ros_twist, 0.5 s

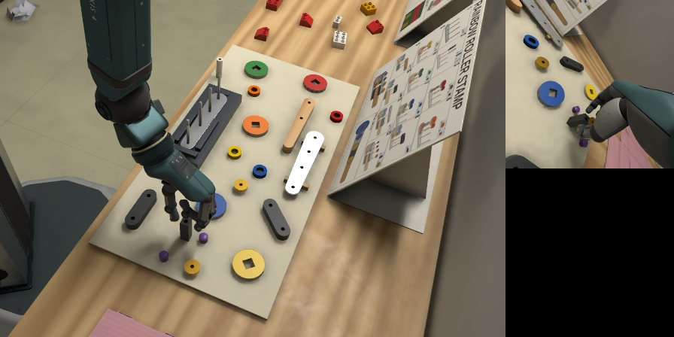R 352 -360 63, -12 -16 -98, 81 -59 0, 16, tips 15 25 124, 16 69 125, 6 43 75. Base. Camera 289 -805 763, 22 59 -78, 97 -24 10

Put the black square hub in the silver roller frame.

twist: {linear: {x: 0.000, y: -0.001, z: -0.007}, angular: {x: 0.00, y: 0.00, z: 0.00}}
gripper: {position: 0.008}
thumb: {thumb_x: 0.001, thumb_y: 0.009, thumb_z: 0.000}
index: {index_x: 0.000, index_y: -0.008, index_z: 0.000}
middle: {middle_x: 0.000, middle_y: 0.000, middle_z: 0.000}
cmd_vel: {linear: {x: 0.000, y: 0.000}, angular: {z: 0.000}}
